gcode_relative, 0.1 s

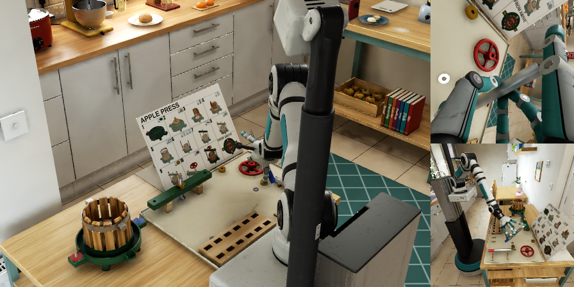R 599 -501 146, 59 -54 -60, -46 -84 30, 15, tips 0 -17 146, 95 -31 143, 8 13 145, -8 13 145, -94 -31 143. Base. Camera -493 864 1251, 60 -61 -52, -72 -70 0

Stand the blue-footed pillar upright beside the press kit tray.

G91 G1 X9.8 Y11.8 Z2.1 A-1.0 B-5.9 C-0.1 S0.4
